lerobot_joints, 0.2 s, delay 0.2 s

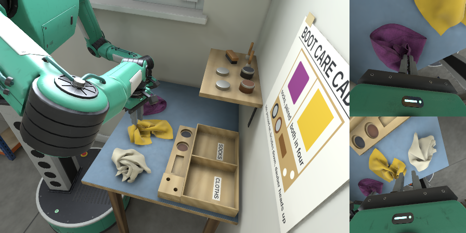R joints 77 38 -110 122 -114 73 120, 410 -135 195, 0 -1 -100, -50 -86 1, 22. L joints 0 23 -32 111 20 -97 -15, 390 175 51, 2 -2 -100, -80 -61 0, 4. Torso joints 840. Base. Camera 547 -704 731, 1 75 -66, 100 5 7
{"right_j1.pos": 77.3, "right_j2.pos": 38.4, "right_j3.pos": -109.8, "right_j4.pos": 122.4, "right_j5.pos": -114.1, "right_j6.pos": 73.4, "right_j7.pos": 119.6, "right_grip.pos": 20, "left_j1.pos": -0.1, "left_j2.pos": 23.3, "left_j3.pos": -32.4, "left_j4.pos": 111.5, "left_j5.pos": 19.8, "left_j6.pos": -96.5, "left_j7.pos": -15.2, "left_grip.pos": 3, "t1.pos": 839.8, "forward.pos": 0.0, "left.pos": 0.0, "turn_left.pos": 0.0}

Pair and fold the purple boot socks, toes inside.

{"right_j1.pos": 77.2, "right_j2.pos": 38.4, "right_j3.pos": -109.8, "right_j4.pos": 122.4, "right_j5.pos": -114.2, "right_j6.pos": 73.3, "right_j7.pos": 119.6, "right_grip.pos": 20, "left_j1.pos": -1.7, "left_j2.pos": 22.4, "left_j3.pos": -34.1, "left_j4.pos": 111.4, "left_j5.pos": 17.6, "left_j6.pos": -95.3, "left_j7.pos": -16.1, "left_grip.pos": 5, "t1.pos": 840.1, "forward.pos": 0.0, "left.pos": 0.0, "turn_left.pos": 0.0}
